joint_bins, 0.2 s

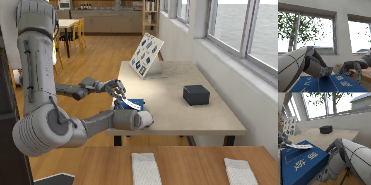R joints -12 57 -38 121 28 -13 61, 421 -233 30, 4 70 -71, 99 5 10, 50, tips 11 6 134, 16 96 136, 7 48 80, -10 44 71. L joints -10 15 -51 110 -12 0 48, 409 -92 102, 28 -83 -47, -72 15 -68, 0, tips 18 -45 134, 18 -55 135, 7 -48 67, -11 -47 60. Torso joints 785. Base. Camera 25 -1089 573, 39 83 -39, 90 -43 0

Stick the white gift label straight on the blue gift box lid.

128 128 128 128 128 128 128 122 128 128 128 128 128 128 128 128 128 128 128 128 126 128 128 124 128 133 126 1 128 128 128 128 128 128 128 128 128 128 128 128 128 128 128 128
